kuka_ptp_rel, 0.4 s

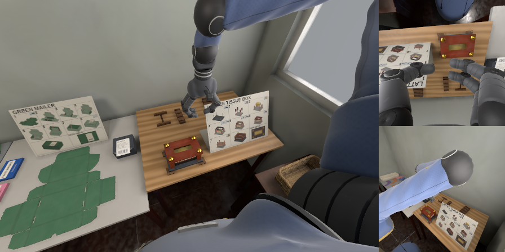R joints 129 46 -118 136 -73 19 94, 546 -228 1160, 0 0 -100, 14 99 0, 28, tips 0 -26 159, 15 25 160, -15 25 160. Torso joints 775. Base. Head -19 48. Camera 130 -33 1589, 63 -22 -75, -33 -94 0

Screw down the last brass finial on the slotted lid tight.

END
